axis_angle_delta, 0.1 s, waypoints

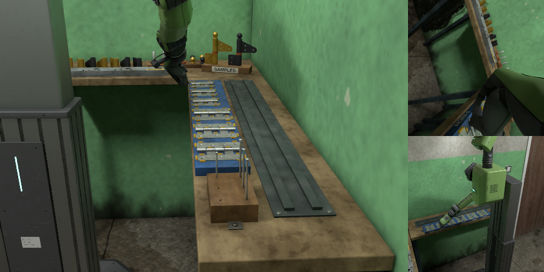R 295 -362 46, 23 -44 -87, 89 47 0, 0, tips 17 40 106, 19 51 107, 7 44 68, -10 42 60. Base. Camera -1047 -430 406, 93 0 -37, 0 -100 0

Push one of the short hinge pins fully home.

position: 0.0 -1.2 -1.6; rotation: -0.14 0.28 -0.95 1.6; gripper: 0.0; thumb: 0.0 0.3 -0.1; index: 0.0 -0.2 -0.1; middle: 0.0 0.0 0.0; ring: 0.0 0.0 0.0
